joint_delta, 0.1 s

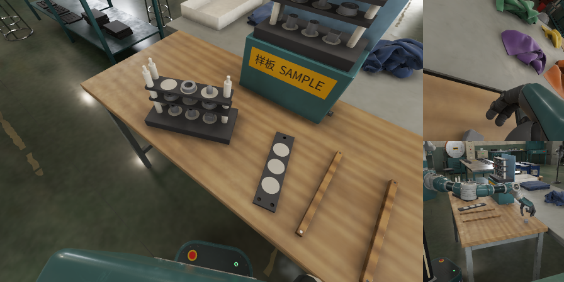R joints 89 93 -94 78 64 -59 49, 434 -690 64, -3 0 -100, 57 -82 -2, 43, tips 14 18 124, 24 76 126, 6 75 125, -10 41 66, -21 39 60. Torso joints 615. Base. Camera 121 6 504, 54 10 -83, 17 -99 0

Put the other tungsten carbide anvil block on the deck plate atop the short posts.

R481499486502497528524501t500500500i500500500r500500499l500501499 B500500500
